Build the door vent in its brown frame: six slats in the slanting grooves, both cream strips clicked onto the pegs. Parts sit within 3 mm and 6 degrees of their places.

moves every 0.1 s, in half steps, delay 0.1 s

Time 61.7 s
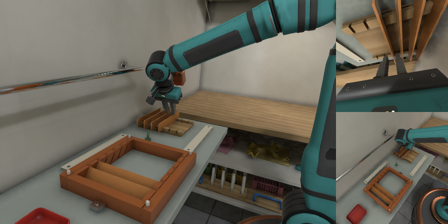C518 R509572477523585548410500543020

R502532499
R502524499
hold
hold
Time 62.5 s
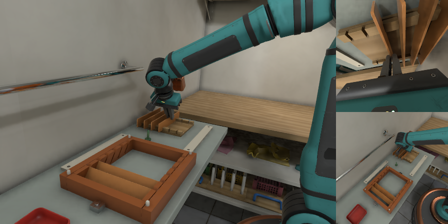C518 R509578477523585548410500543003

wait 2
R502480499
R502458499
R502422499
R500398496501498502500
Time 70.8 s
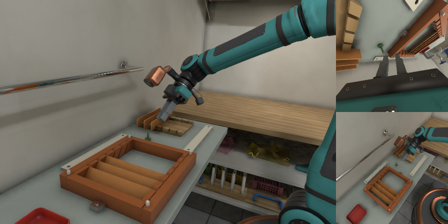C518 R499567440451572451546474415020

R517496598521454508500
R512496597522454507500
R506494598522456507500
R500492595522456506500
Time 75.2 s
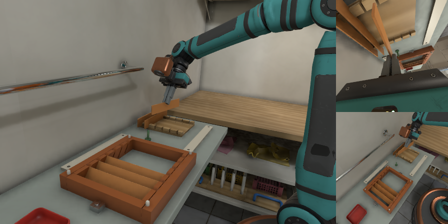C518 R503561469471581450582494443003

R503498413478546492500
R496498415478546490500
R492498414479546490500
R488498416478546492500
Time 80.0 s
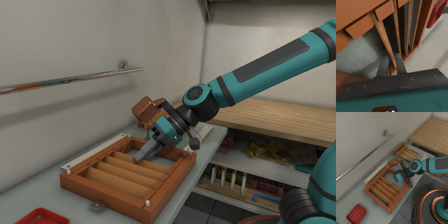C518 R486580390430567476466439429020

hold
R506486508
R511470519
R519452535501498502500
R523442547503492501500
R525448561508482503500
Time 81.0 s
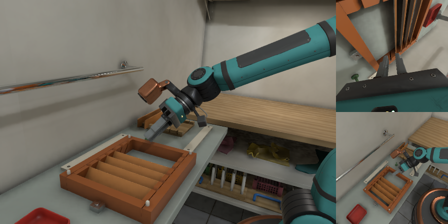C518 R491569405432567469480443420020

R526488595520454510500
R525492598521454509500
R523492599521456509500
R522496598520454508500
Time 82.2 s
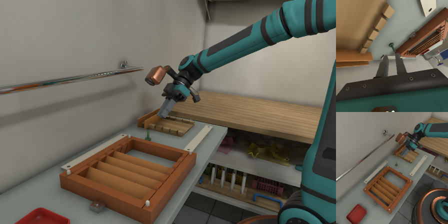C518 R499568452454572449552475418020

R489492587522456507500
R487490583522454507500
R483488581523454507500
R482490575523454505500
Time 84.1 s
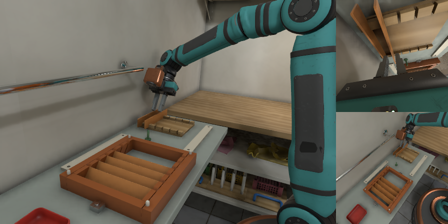C518 R494572480477584451590500457020

R501532497
hold
R502512499500502500500
hold
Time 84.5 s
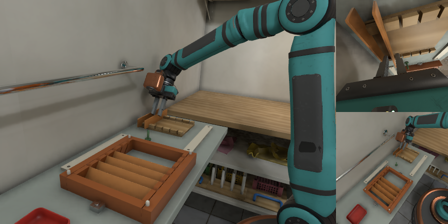C518 R493577480477584451590500457020

R501500497500500500480
R499498498500500500500
hold
hold
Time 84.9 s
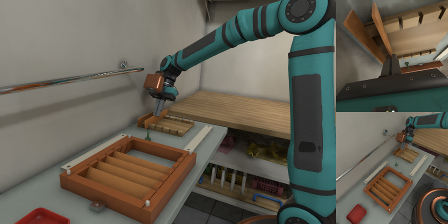C518 R494578480477584451590500457003

hold
hold
R502480499
R502460499
R502424499
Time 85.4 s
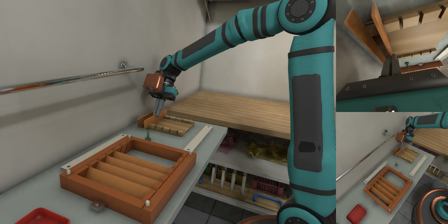C518 R493577480477584451590500457003

R502402495497502499500
R508408485492512497500
R517434470487524495500
R526466458482536495500
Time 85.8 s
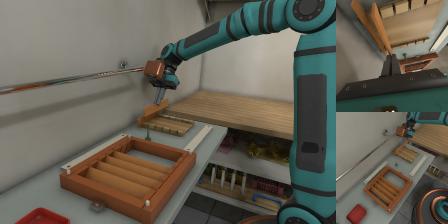C518 R494564479476583450589498454003

R530486447479540495500
R530496442478544495500
R530500438477544494500
R528502435477546493500
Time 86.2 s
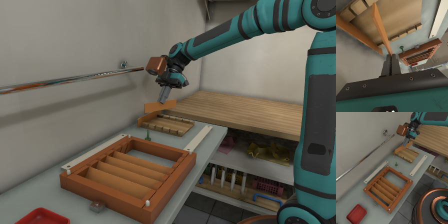C518 R498561471467578447576489436003

R524500431476544491500
R520500427477546491500
R514498424478544491500
R511496422479546491500
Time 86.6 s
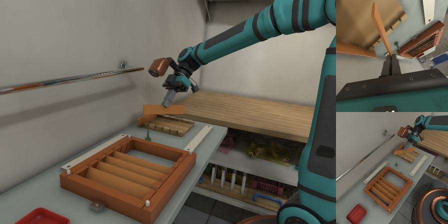C518 R501562462458574447560479423003

R505492419478544490500
R500492416478546489500
R494492413479546489500
R489496412481546489500
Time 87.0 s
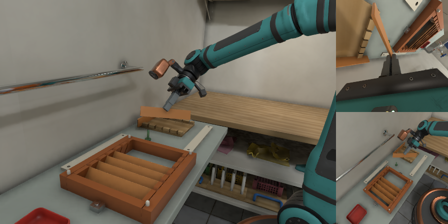C518 R502561448448570450535464413003

R488498410480546491500
R487502411480544490500
R485502411480544489500
R483506410479544489500
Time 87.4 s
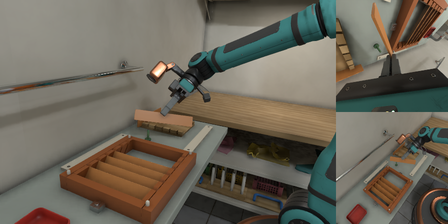C518 R500561433441568457511453412003

R482508410481546488500
R481510412480546488500
R483510413481546489500
R482516416480542489500
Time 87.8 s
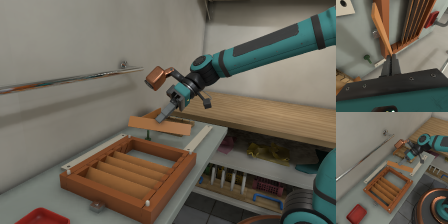C518 R497563419436568465485444418003

R483520422484538491500
R485528436488526493500
R486532452
R492524471497506499500
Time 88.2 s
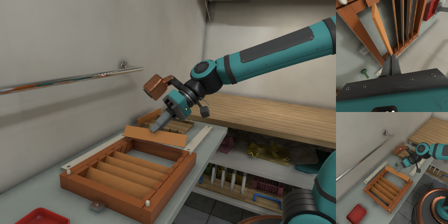C518 R494566409433569472468439427003

hold
hold
hold
R502498499
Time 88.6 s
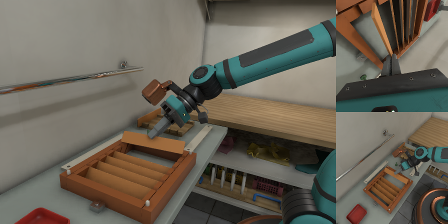C518 R493569405433569473466438429003

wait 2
R499504494
R497510490
R498516486
R495518485
R496516487
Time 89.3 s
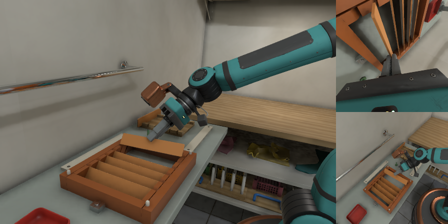C518 R492571404433569473466438429003

R495512489501502502500
R497512488503504505500
R498516486503506507500
R495522480503506507500
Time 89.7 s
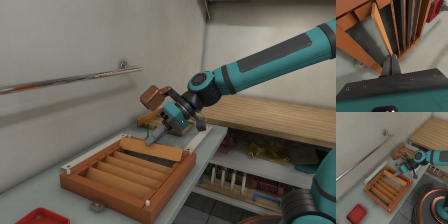C518 R491574402431568474466438429003

R493528477
R493528477
R494524478501502502500
R496516487
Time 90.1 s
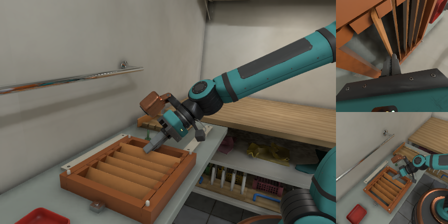C518 R490578399429567476466438429003

hold
hold
hold
hold
R502498499500500500517
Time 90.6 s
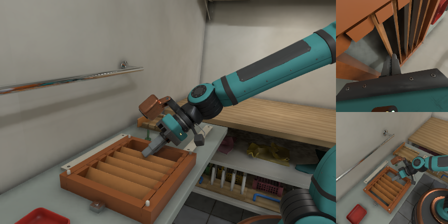C518 R490580397429566477466439429003

hold
hold
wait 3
R506484508
R512468521
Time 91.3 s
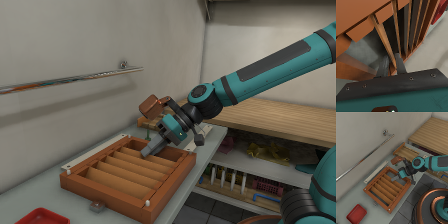C518 R490580397429566477466439429020

R517450536503496501500
R522442550504492500500
R520448561510480502500
R521460570515470504500
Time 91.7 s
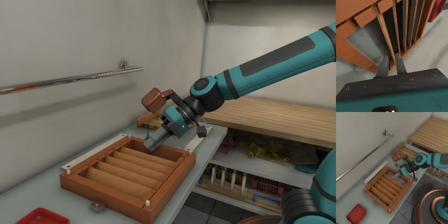C518 R491575401429566476467439428020

R520472578519460505500
R520480584522456507500
R519484588521454507500
R517488590522454506500
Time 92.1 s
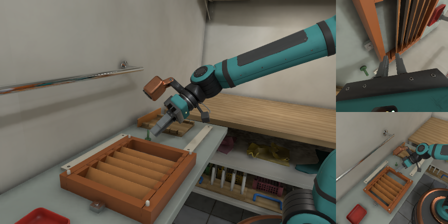C518 R495569414433567469483446418020

R516490593521454505500
R516494593522454507500
R513496596522454506500
R511500595522454506532
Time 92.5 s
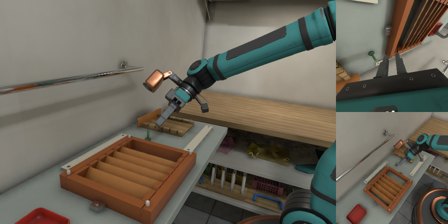C518 R497567428439569461507456411020

R508502596521454505500
R508502596522454505500
R507500595521454506500
R503500594521454505500
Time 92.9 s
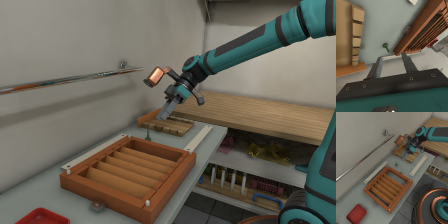C518 R498568442446572456528466410052

R498498592522454505500
R495496591522454504500
R489492588523454504500
R485490584524454504500
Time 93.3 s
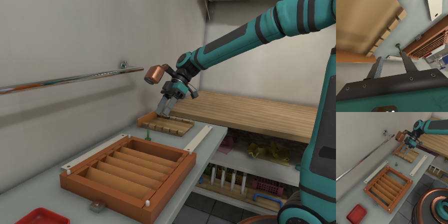C518 R498568459457577452554479418052

R481488581523454502500
R481488578523454504500
R479488574523454502500
R479490568522454504500
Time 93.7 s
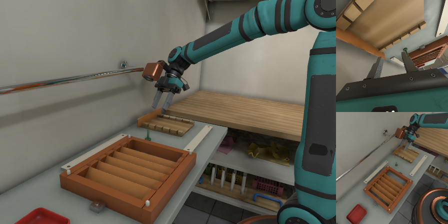C518 R496566472468582452573490433052

R478500556522458502500
R481512543520462503500
R487526520513474502500
R491536505507486501500
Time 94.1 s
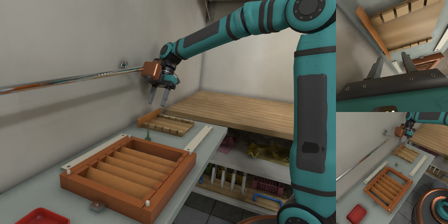C518 R492566482478587456587498452052

R496530496
hold
hold
hold
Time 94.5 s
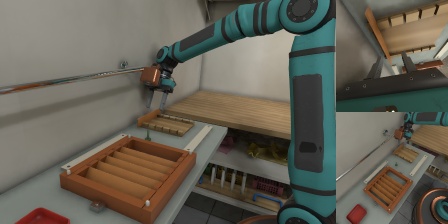C518 R491571483480588457590500457052

hold
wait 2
R500508496
R498520492
R497530488
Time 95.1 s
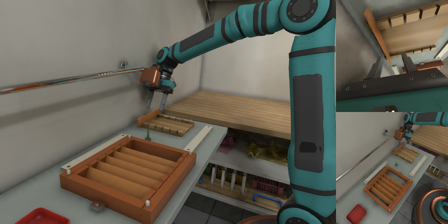C518 R491572483480588457590500457052

R495532489
R496522491
R497512495
hold
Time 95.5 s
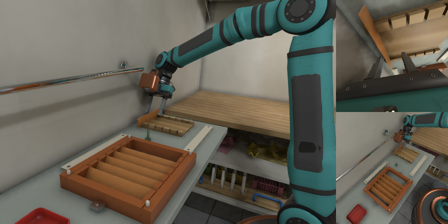C518 R490577481480588457590500457052

hold
R502498499500500500460
R502498499500500500460
R502498499500500500460
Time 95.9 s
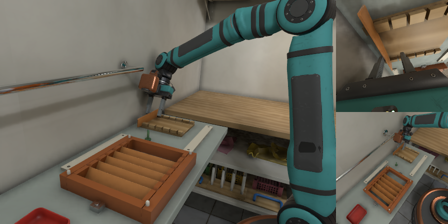C518 R490577481480588457590500457035

R501498497500500500476
hold
hold
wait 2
R504482503
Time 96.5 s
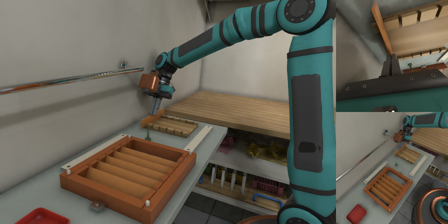C518 R490577481480588457590500457003

R506460508
R511426519
R513404523500502500500
R519408513495512498500
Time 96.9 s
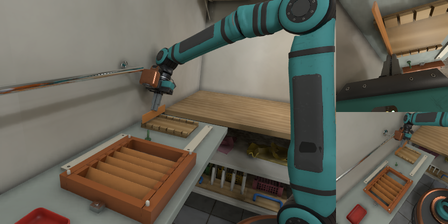C518 R491573482480588457590500457003

R523430493489524496500
R528460471484534495500
R529480453480540493500
R532496441477544493500
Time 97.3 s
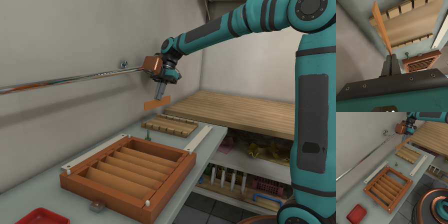C518 R495560482476586455584495446003

R534500436477546491500
R535504430477546493500
R533504428478544493500
R530504425479544493500
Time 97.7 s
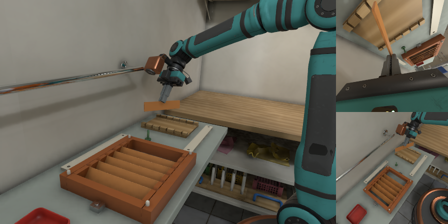C518 R500561472468581451568483428003

R524502422478546491500
R519498418479546491500
R514496417478546490500
R509494415477544491500
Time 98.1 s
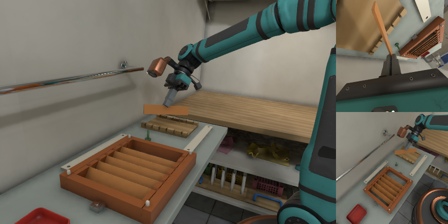C518 R503561462461578451550473417003

R504492414478546491500
R498492411480546491500
R494492412480546490500
R491496412480546490500
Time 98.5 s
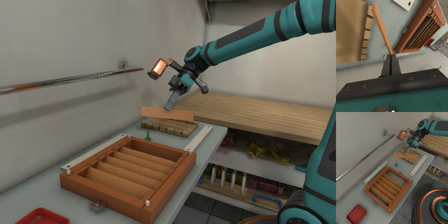C518 R504560446452574453523459412003

R489498413480546489500
R487502413479546489500
R487506415479546488500
R487510416480546490500
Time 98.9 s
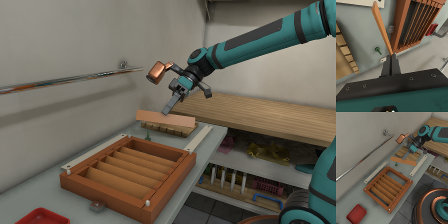C518 R501561433445572458498449414003

R485512419479544489500
R485518425480542491500
R485526432484538491500
R485532444488528493500
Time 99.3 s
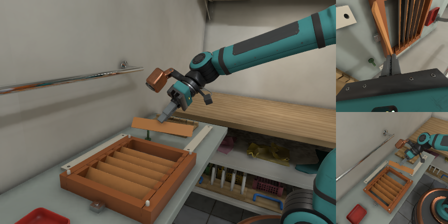C518 R499563420440572464474441424003

R486534456
R490526472
hold
hold
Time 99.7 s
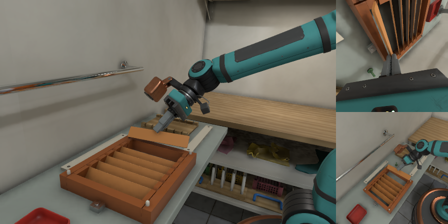C518 R496569413438572467466438429003

hold
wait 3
R500504496502500499500
R498510492
R498516486
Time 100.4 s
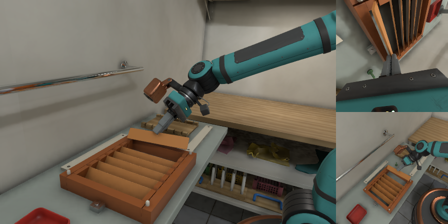C518 R496569413439572467466439429003

R496518487
R496514487501500502500
R495512489502502504500
R497512488503504505500
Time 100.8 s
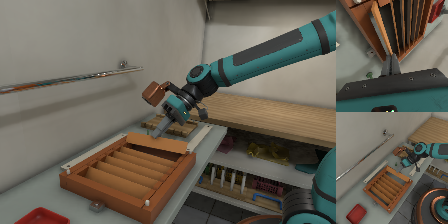C518 R495572411439572468466439429003

R498516486503506507500
R496522482503506507500
R493528477
R493528477
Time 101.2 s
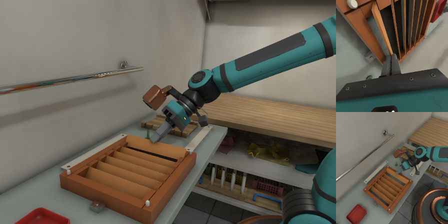C518 R494575409435570471466439429003

R492526479
hold
hold
hold
